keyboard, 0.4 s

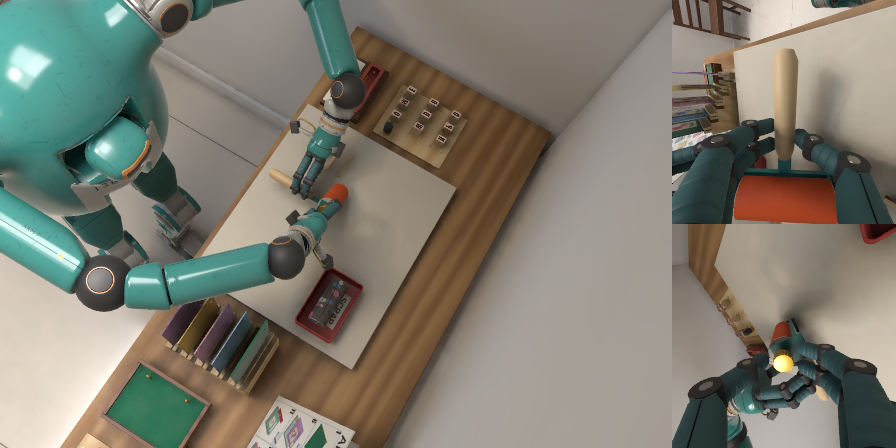R 67 1276 463, 32 71 63, -69 63 -35, 31, tips 0 -25 145, 12 23 146, -12 23 147. L 27 1336 535, -36 68 -64, 35 74 58, 15, tips 0 17 145, 12 -15 146, -12 -15 146. Base. Camera 1412, 7 94 32, 100 -7 0

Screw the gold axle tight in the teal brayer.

R> f1 w1 k14 q31 l28 L> x15
